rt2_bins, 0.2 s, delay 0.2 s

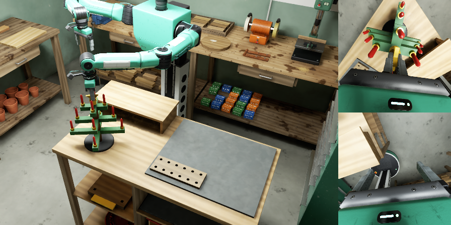R 462 -281 368, 0 0 -100, 0 -100 0, 110. L 769 105 323, 0 0 -100, -72 -70 0, 10. Base. Camera 1650 1215 1319, -64 -45 -62, -59 80 2

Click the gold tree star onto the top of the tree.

0 128 128 128 128 128 128 0 128 128 123 128 128 128 255 128 128 128
